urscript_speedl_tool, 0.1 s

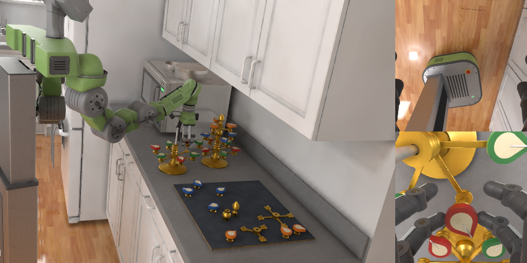R 37 766 1936, 0 100 -1, -37 1 93, 46, tips 18 -31 147, 18 31 147, -18 24 146, -18 -24 146. L -680 858 2138, 0 100 0, 92 0 39, 126, tips 18 74 147, 18 -74 147, -18 -74 147, -18 74 147. Base. Camera 893, 4 35 94, 99 -13 0

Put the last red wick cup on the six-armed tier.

speedl(in_tool([0.001, 0.004, 0.003, 0.00, 0.00, 0.00]), a=5) # right
rq_move(163) # right
set_thumb([0.000, 0.000, 0.000]) # right
set_index([0.000, 0.000, 0.000]) # right
set_middle([0.000, 0.000, 0.000]) # right
set_ring([0.000, 0.000, 0.000]) # right
speedl(in_tool([0.000, 0.000, 0.000, 0.00, 0.00, 0.00]), a=5) # left
rq_move(0) # left
set_thumb([0.000, 0.000, 0.000]) # left
set_index([0.000, 0.000, 0.000]) # left
set_middle([0.000, 0.000, 0.000]) # left
set_ring([0.000, 0.000, 0.000]) # left
set_base([0.000, 0.000, 0.00])
